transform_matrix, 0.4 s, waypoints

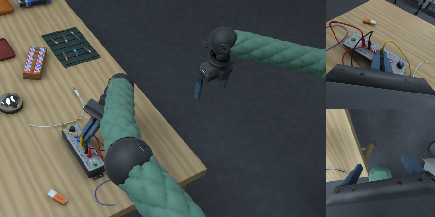R 835 -203 162, 0 0 -100, 0 -100 0, 110. L 947 226 55, -24 81 -54, 96 29 1, 7. Camera 83 742 1214, 51 -50 -70, -60 -79 12
right matrix: 1.000 0.000 -0.001 0.835 0.000 -1.000 0.000 -0.203 -0.001 0.000 -1.000 0.162; gripper: 0.110
left matrix: -0.163 0.958 -0.236 0.947 0.519 0.286 0.805 0.226 0.839 0.009 -0.544 0.055; gripper: 0.007

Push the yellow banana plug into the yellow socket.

right matrix: 1.000 0.000 -0.003 0.836 0.000 -1.000 -0.001 -0.203 -0.003 0.001 -1.000 0.161
left matrix: -0.157 0.961 -0.229 0.947 0.535 0.278 0.798 0.226 0.830 0.003 -0.557 0.054; gripper: 0.022
